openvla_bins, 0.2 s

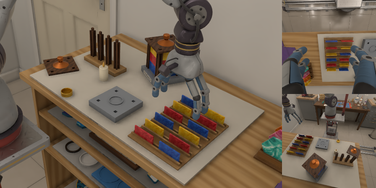R 102 17 902, -5 82 57, -73 -42 54, 116, tips 18 -66 147, 18 66 147, -18 66 147, -18 -66 147. Camera 1624, 5 -82 -57

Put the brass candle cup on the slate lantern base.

101 123 154 128 128 128 202 128 132 128 128 122 128 128 122 128 128 134 128
